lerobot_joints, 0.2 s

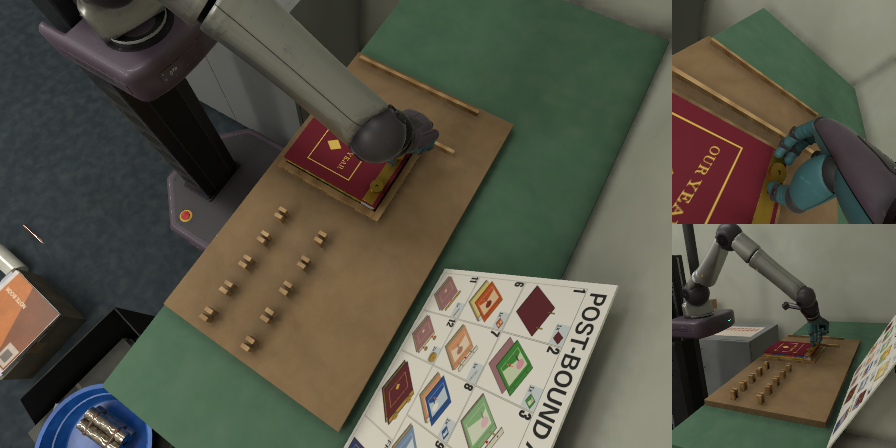R joints 17 53 21 82 27 48 -107, 587 81 66, 1 -1 -100, 11 99 -1, 29, tips 15 25 125, 24 69 125, 6 68 126, -10 40 66, -21 39 60. Torso joints 717. Base. Camera 707 -290 702, -21 27 -94, 84 53 -4
{"j1.pos": 17.4, "j2.pos": 52.7, "j3.pos": 21.3, "j4.pos": 82.4, "j5.pos": 27.1, "j6.pos": 48.2, "j7.pos": -106.6, "grip.pos": 30, "thumb_x.pos": 14.8, "thumb_y.pos": 24.6, "thumb_z.pos": 124.6, "index_x.pos": 24.2, "index_y.pos": 68.5, "index_z.pos": 125.3, "middle_x.pos": 5.9, "middle_y.pos": 68.2, "middle_z.pos": 125.7, "ring_x.pos": -9.8, "ring_y.pos": 39.9, "ring_z.pos": 66.1, "little_x.pos": -21.5, "little_y.pos": 38.9, "little_z.pos": 59.5, "t1.pos": 716.9, "forward.pos": 0.0, "left.pos": 0.0, "turn_left.pos": 0.0}

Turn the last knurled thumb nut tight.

{"j1.pos": 12.4, "j2.pos": 62.1, "j3.pos": 22.1, "j4.pos": 63.1, "j5.pos": 12.1, "j6.pos": 76.5, "j7.pos": -125.0, "grip.pos": 29, "thumb_x.pos": 14.4, "thumb_y.pos": 25.4, "thumb_z.pos": 124.4, "index_x.pos": 24.1, "index_y.pos": 67.7, "index_z.pos": 125.2, "middle_x.pos": 5.9, "middle_y.pos": 68.1, "middle_z.pos": 125.7, "ring_x.pos": -9.9, "ring_y.pos": 39.9, "ring_z.pos": 66.0, "little_x.pos": -21.3, "little_y.pos": 38.9, "little_z.pos": 59.6, "t1.pos": 716.6, "forward.pos": 0.0, "left.pos": 0.0, "turn_left.pos": 0.0}
